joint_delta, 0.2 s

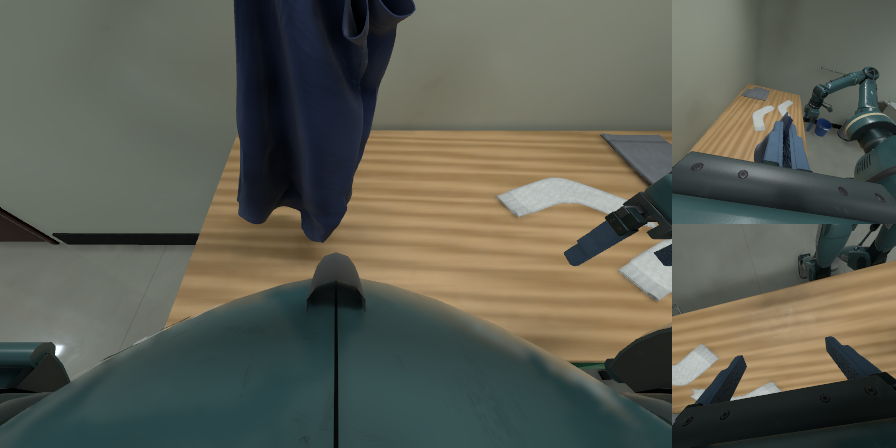R joints 22 124 -24 137 114 -69 29, 259 -368 1049, 0 0 -100, 0 100 0, 110. L joints 104 47 -69 92 -31 59 -40, 445 60 1358, 0 -97 -26, -100 0 0, 5. Torso joints 419. Base. Head 0 54. Camera 102 0 1336, 58 0 -81, 0 -100 0

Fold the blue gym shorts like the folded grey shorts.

R501500499500500500500500 L499500501501501499499499 E501500
